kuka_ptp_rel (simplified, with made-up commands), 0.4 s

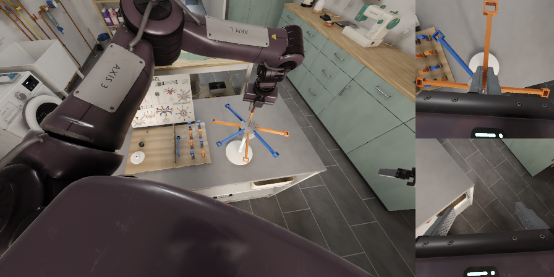R joints 27 119 -32 129 -52 -9 123, 431 -468 1223, 51 -23 -83, -12 -97 20, 110. L joints 110 2 -114 71 -72 13 168, 593 1 1177, 24 5 -97, 16 -99 -2, 7. Torso joints 912. Base. Head 22 57. Camera 121 20 1610, 50 20 -84, 37 -93 0

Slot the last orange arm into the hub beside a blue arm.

R: PTP_REL {A1 0.02, A2 -0.01, A3 -0.25, A4 -0.25, A5 0.23, A6 0.09, A7 -0.27}
L: PTP_REL {A1 -0.46, A2 -0.77, A3 -0.04, A4 -0.73, A5 0.22, A6 -0.37, A7 0.36}
L: GRIP(0.0)
